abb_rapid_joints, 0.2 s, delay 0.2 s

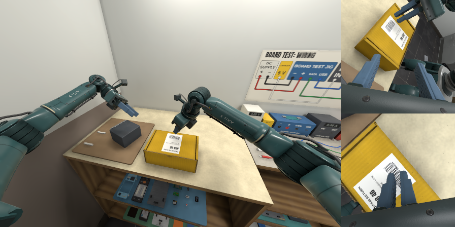R joints 77 7 -66 79 -110 84 4, 530 79 130, 20 37 -91, 88 -48 0, 9. L joints 78 53 -62 65 -48 99 -40, 511 276 206, -14 -81 -57, -81 -23 53, 60. Torso joints 338. Base. Camera 117 20 469, 84 18 -51, 21 -98 0
T_ROB_R: MoveAbsJ [76.8,7.4,-66.1,78.8,-109.7,83.7,4.1], vmax, fine, tool0;
T_ROB_R: g_MoveTo 9.2;
T_ROB_L: MoveAbsJ [77.8,53.4,-61.8,65.1,-48.1,98.7,-39.5], vmax, fine, tool0;
T_ROB_L: g_MoveTo 60.0;
Set_torso [337.5];
Set_base [0.0,0.0,0.0];

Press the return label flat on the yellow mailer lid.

T_ROB_R: MoveAbsJ [75.8,22.6,-61.6,98.5,-104.1,89.6,8.4], vmax, fine, tool0;
T_ROB_R: g_MoveTo 60.2;
T_ROB_L: MoveAbsJ [77.8,53.4,-61.8,65.1,-48.2,98.7,-39.5], vmax, fine, tool0;
Set_base [0.1,0.2,0.0];
